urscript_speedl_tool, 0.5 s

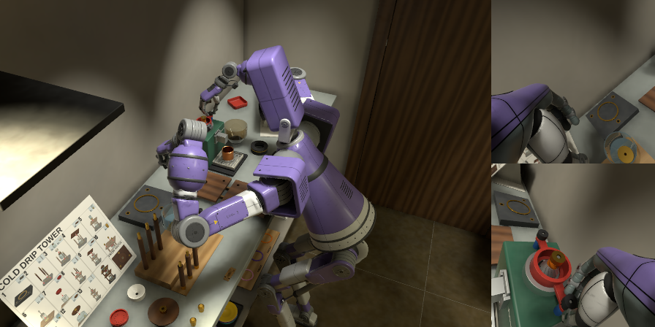R -157 1100 1710, 0 100 0, -95 0 -31, 17, tips 13 28 125, 24 62 124, 6 60 124, -10 43 56. L -232 929 1108, 0 100 0, 85 0 -52, 43, tips 15 -18 124, 24 -75 126, 6 -76 125, -10 -40 66. Base. Camera 1313, 0 64 77, 100 -1 0

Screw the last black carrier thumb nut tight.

speedl(in_tool([0.001, 0.002, 0.000, 0.01, 0.00, -1.13]), a=5) # right
rq_move(180) # right
set_thumb([0.002, -0.007, 0.002]) # right
set_index([-0.001, 0.016, 0.002]) # right
set_middle([0.000, 0.009, 0.003]) # right
set_ring([0.000, -0.004, 0.017]) # right
speedl(in_tool([0.000, 0.000, 0.000, 0.00, 0.00, 0.00]), a=5) # left
rq_move(143) # left
set_thumb([0.000, 0.000, 0.000]) # left
set_index([0.000, 0.000, 0.000]) # left
set_middle([0.000, 0.000, 0.000]) # left
set_ring([0.000, 0.000, 0.000]) # left
set_base([0.000, 0.000, 0.000])
